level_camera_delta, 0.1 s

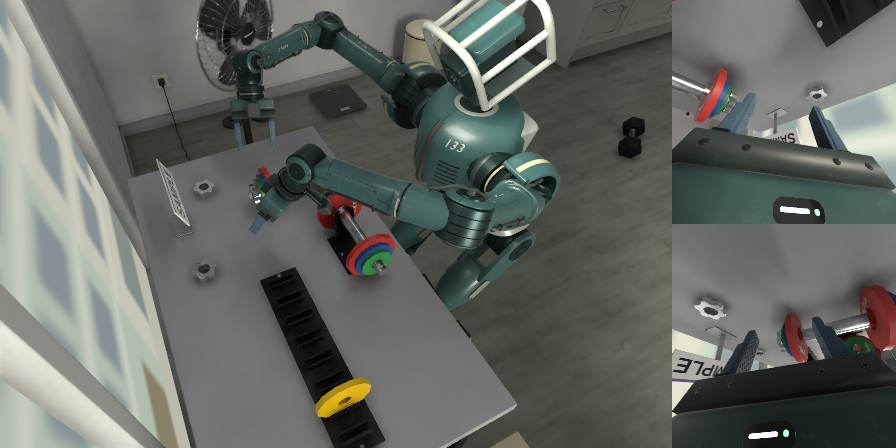R -209 769 947, 5 87 -50, 98 7 21, 75. L -150 744 664, -47 87 13, -46 -12 -88, 75. Base. Camera 1732, 0 75 66, 100 -1 0

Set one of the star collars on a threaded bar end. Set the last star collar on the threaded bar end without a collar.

R464515485483507497500 L450527481508482514500 B500500500
